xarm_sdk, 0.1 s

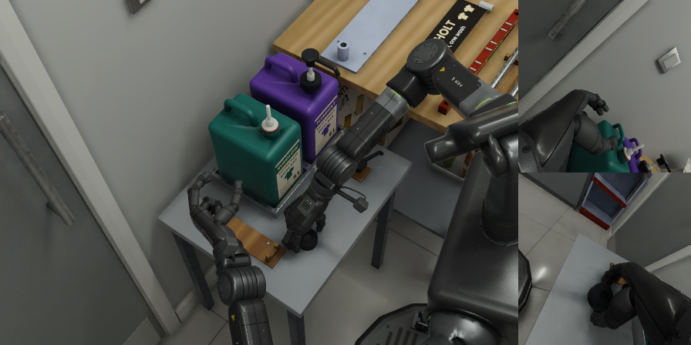R 423 -111 21, 0 0 -100, 46 89 0, 63, tips 15 8 124, 24 86 126, 6 86 125, -10 40 66, -21 39 59. L 562 -14 330, 13 -99 0, -99 -13 0, 50, tips 15 -14 124, 24 -79 126, 6 -80 126, -10 -40 66, -21 -39 60. Base. Camera 127 541 1397, 29 -47 -83, -91 -41 -8
right.set_servo_cartesian([423.3, -110.9, 20.6, 179.8, 0.0, 152.7])
right.set_gripper_position(561)
right.move_thumb(15.0, 7.7, 124.5)
right.move_index(23.6, 86.1, 125.6)
right.move_middle(6.5, 86.1, 125.3)
right.move_ring(-9.8, 40.1, 66.0)
right.move_little(-21.1, 39.1, 59.3)
left.set_servo_cartesian([561.9, -13.9, 329.5, 128.3, -89.8, -31.0])
left.set_gripper_position(444)
left.move_thumb(15.0, -14.2, 124.3)
left.move_index(23.6, -79.2, 125.6)
left.move_middle(6.5, -79.5, 125.5)
left.move_ring(-10.0, -40.3, 65.8)
left.move_little(-21.2, -39.4, 59.5)
base.move(0.0, 0.0, 0.0)

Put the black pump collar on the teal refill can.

right.set_servo_cartesian([424.1, -111.9, 20.6, 179.8, 0.0, 152.6])
right.set_gripper_position(550)
right.move_thumb(15.0, 9.6, 124.4)
right.move_index(23.6, 85.2, 125.6)
right.move_middle(6.5, 84.7, 125.3)
right.move_ring(-9.9, 40.3, 65.1)
right.move_little(-21.2, 39.5, 58.9)
left.set_gripper_position(446)
left.move_thumb(15.1, -13.8, 124.3)
left.move_index(23.5, -79.0, 125.5)
left.move_middle(6.4, -79.3, 125.5)
left.move_ring(-10.0, -40.2, 65.7)
left.move_little(-20.9, -39.4, 59.6)
base.move(-0.1, 0.2, 0.0)
